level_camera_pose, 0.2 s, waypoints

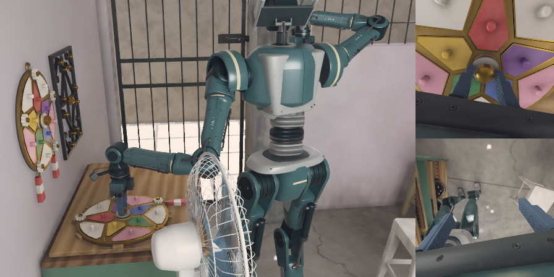R 414 298 1780, 0 100 0, 89 0 45, 110. L -303 692 1194, 0 100 -1, 2 1 100, 36. Base. Camera 753, 0 34 94, 100 1 0
R604574695500600500589500545110 L424673548500600499502501600036 B500500500

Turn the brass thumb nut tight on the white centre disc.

L424673549500600500457500590036
